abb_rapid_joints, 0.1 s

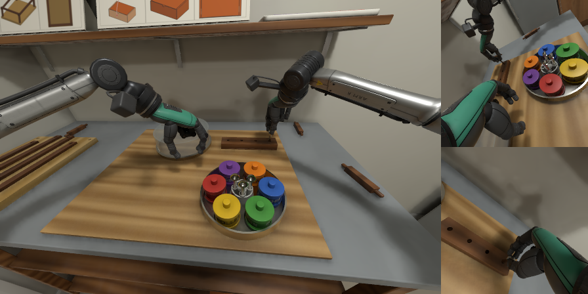R joints 114 31 -81 79 -117 77 -131, 713 -112 82, 1 0 -100, 100 0 1, 5, tips 15 36 124, 24 55 125, 6 55 125, -10 40 66, -21 39 59. L joints 112 58 -75 107 103 -69 -11, 554 134 97, 1 -1 -100, -50 87 -1, 45, tips 14 -17 124, 23 -76 125, 6 -76 125, -10 -40 66, -21 -39 59. Torso joints 93. Base. Camera 249 10 330, 81 10 -58, 10 -99 -4
T_ROB_R: MoveAbsJ [114.0,31.2,-80.7,79.3,-116.9,76.6,-130.9], vmax, fine, tool0;
T_ROB_R: g_MoveTo 4.6;
T_ROB_R: Set_thumb [14.8,35.7,124.2];
T_ROB_R: Set_index [23.8,55.3,125.4];
T_ROB_R: Set_middle [6.5,55.4,124.9];
T_ROB_R: Set_ring [-10.0,40.2,66.1];
T_ROB_R: Set_little [-21.5,39.1,59.5];
T_ROB_L: MoveAbsJ [112.1,58.0,-75.0,106.5,102.6,-68.6,-10.9], vmax, fine, tool0;
T_ROB_L: g_MoveTo 44.5;
T_ROB_L: Set_thumb [14.4,-16.6,124.4];
T_ROB_L: Set_index [23.3,-76.2,125.5];
T_ROB_L: Set_middle [5.9,-76.1,125.2];
T_ROB_L: Set_ring [-10.0,-40.5,65.8];
T_ROB_L: Set_little [-21.3,-38.7,59.2];
Set_torso [93.2];
Set_base [0.0,0.0,0.0];

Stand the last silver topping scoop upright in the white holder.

T_ROB_R: MoveAbsJ [114.2,31.3,-80.6,79.5,-116.8,76.8,-130.9], vmax, fine, tool0;
T_ROB_R: g_MoveTo 0.0;
T_ROB_R: Set_thumb [15.8,47.7,120.2];
T_ROB_R: Set_index [22.8,50.3,123.4];
T_ROB_R: Set_middle [5.5,50.4,122.9];
T_ROB_R: Set_ring [-10.0,40.2,63.2];
T_ROB_R: Set_little [-20.6,39.1,56.6];
T_ROB_L: Set_thumb [14.5,-16.7,124.4];
T_ROB_L: Set_middle [5.9,-76.1,125.1];
T_ROB_L: Set_ring [-10.0,-40.5,65.4];
T_ROB_L: Set_little [-21.1,-38.6,59.2];
Set_base [0.1,-0.1,0.0];
